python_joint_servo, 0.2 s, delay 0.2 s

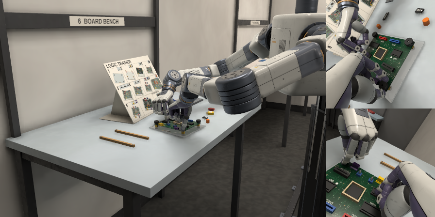R joints 36 51 -48 94 103 -49 -39, 523 -168 34, -7 37 -93, 54 80 28, 0, tips 21 44 80, 17 50 125, 6 43 75, -10 40 66, -22 39 60. L joints 71 25 -92 104 62 -49 15, 461 -59 38, 0 0 -100, -36 93 1, 1, tips 6 -34 125, 25 -56 126, 7 -45 74, -10 -41 66, -22 -39 59. Torso joints 675. Base. Camera 573 1092 433, -3 -96 -27, -100 3 0
right.servo_j([0.637, 0.898, -0.845, 1.640, 1.802, -0.859, -0.686])
right.gripper.move(0.000)
right.move_thumb(0.021, 0.044, 0.080)
right.move_index(0.017, 0.050, 0.125)
right.move_middle(0.006, 0.043, 0.075)
right.move_ring(-0.010, 0.040, 0.066)
right.move_little(-0.022, 0.039, 0.060)
left.servo_j([1.231, 0.441, -1.605, 1.816, 1.080, -0.850, 0.257])
left.gripper.move(0.001)
left.move_thumb(0.006, -0.034, 0.125)
left.move_index(0.025, -0.056, 0.126)
left.move_middle(0.007, -0.045, 0.074)
left.move_ring(-0.010, -0.041, 0.066)
left.move_little(-0.022, -0.039, 0.059)
torso.move(0.675)
base.move(0.000, 0.000, 0.000)

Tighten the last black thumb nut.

right.servo_j([0.631, 0.882, -0.857, 1.612, 1.793, -0.861, -0.703])
right.move_thumb(0.022, 0.044, 0.081)
right.move_index(0.015, 0.062, 0.127)
right.move_middle(0.006, 0.043, 0.074)
right.move_ring(-0.010, 0.040, 0.067)
left.servo_j([1.232, 0.437, -1.606, 1.802, 1.092, -0.846, 0.244])
left.gripper.move(0.006)
left.move_thumb(0.002, -0.030, 0.125)
left.move_index(0.028, -0.060, 0.126)
torso.move(0.674)
